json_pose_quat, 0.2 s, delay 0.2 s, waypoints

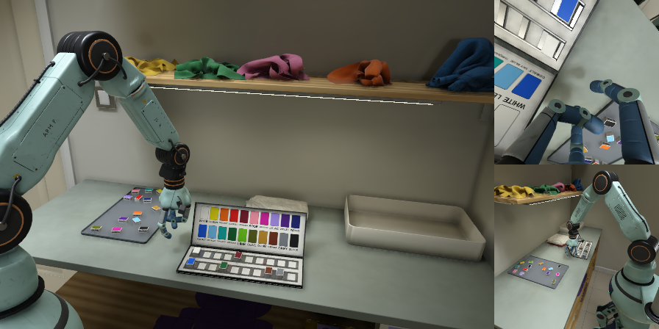R 415 -180 879, 0 0 -100, -9 100 0, 45, tips 0 28 102, 27 16 147, -28 16 147. Base. Camera -494 -592 1476, 91 20 -36, 22 -98 2
{"arm": {"position": [0.415, -0.180, 0.879], "rotation": [0.000, 0.047, -0.999, 0.000], "gripper": 0.045, "thumb": [0.000, 0.028, 0.102], "index": [0.027, 0.016, 0.147], "middle": [-0.028, 0.016, 0.147]}, "base": [0.000, 0.000, 0.000]}

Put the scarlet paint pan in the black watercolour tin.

{"arm": {"position": [0.492, -0.112, 0.879], "rotation": [-0.002, 0.056, -0.998, 0.002], "index": [0.028, 0.016, 0.147], "middle": [-0.028, 0.015, 0.147]}}
